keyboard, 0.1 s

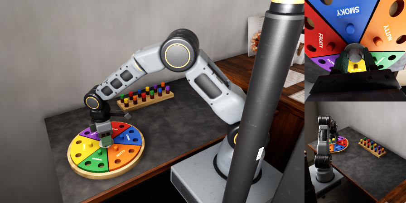R -202 568 644, 1 100 0, 39 0 -92, 42. Base. Camera 621, -2 53 85, 100 3 0

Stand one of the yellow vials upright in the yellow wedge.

> d1 r15 w6 q2 x8
